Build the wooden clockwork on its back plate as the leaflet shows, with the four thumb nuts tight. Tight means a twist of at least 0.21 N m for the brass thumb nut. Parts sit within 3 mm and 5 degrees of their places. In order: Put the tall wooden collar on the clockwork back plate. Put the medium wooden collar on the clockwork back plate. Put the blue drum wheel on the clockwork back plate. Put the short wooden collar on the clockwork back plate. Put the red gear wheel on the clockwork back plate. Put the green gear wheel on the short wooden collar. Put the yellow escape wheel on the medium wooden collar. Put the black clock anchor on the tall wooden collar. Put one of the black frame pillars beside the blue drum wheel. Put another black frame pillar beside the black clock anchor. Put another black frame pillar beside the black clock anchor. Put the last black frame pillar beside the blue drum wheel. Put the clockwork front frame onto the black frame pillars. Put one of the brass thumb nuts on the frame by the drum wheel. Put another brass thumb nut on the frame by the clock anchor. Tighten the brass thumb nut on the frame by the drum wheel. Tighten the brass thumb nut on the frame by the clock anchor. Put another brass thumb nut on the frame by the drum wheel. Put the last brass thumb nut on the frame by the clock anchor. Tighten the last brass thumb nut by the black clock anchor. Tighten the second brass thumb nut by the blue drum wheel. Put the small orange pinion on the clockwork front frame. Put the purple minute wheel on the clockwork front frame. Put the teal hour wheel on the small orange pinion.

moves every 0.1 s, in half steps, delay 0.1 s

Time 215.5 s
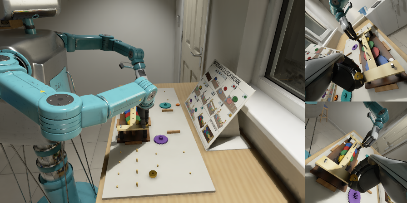C527 R487618430500600500513500599019t515529624i523561625m506564626e443563352 L483619497500600500464500593019t516471624i524437625m506436625e426563572

R500500497500578500500 L501500502498578501500
R500500497500578500500e489500488 L500498500500580500500
R500500497499580498500 L500498500501582502500
R500500497499590498500 L500498500501588502500
R500500497499598498500 L500500500502596499500e554488417
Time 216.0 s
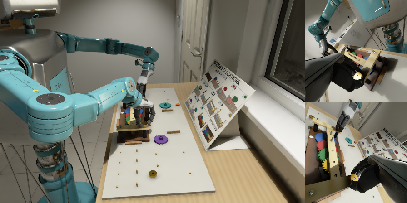C527 R487618430499600500582501557019t515529624i523561625m506564626e440561348 L483619497500600500546501589019t516471624i524437625m506436625e439566555

R502498496499602498500 L499500498502602499500
R502498496499604498500e541520567 L499498498502604499500e544480404
R500500497497606500500t499514496 L499498498500604500500
R500498497497600500500 L499498498500600500500e525480421
R499498498499566498500 L499498498502566499500
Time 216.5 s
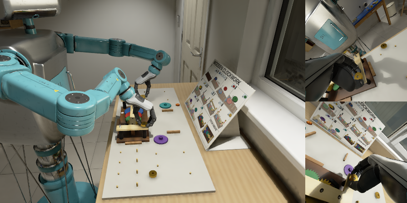C527 R488618430499600501597501475019t515529624i523561625m506564626e448566361 L483619497500600499597501523019t516471624i524438625m506437625e448563536

R499498498499526498500
L499498498502504499500
Lt499485496
hold
hold
